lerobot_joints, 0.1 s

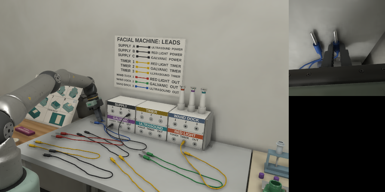R joints -31 75 -27 35 6 74 -85, 731 214 17, 10 -33 -94, 96 28 0, 12. Torso joints 526. Base. Camera -272 -705 509, 82 51 -25, 53 -84 4
{"j1.pos": -30.8, "j2.pos": 74.7, "j3.pos": -26.6, "j4.pos": 35.1, "j5.pos": 5.6, "j6.pos": 74.4, "j7.pos": -84.8, "grip.pos": 11, "t1.pos": 526.4, "forward.pos": 0.0, "left.pos": 0.0, "turn_left.pos": 0.0}

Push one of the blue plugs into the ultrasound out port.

{"j1.pos": -31.0, "j2.pos": 73.6, "j3.pos": -26.6, "j4.pos": 35.6, "j5.pos": 5.4, "j6.pos": 75.0, "j7.pos": -84.8, "grip.pos": 0, "t1.pos": 526.5, "forward.pos": 0.1, "left.pos": -0.1, "turn_left.pos": 0.0}
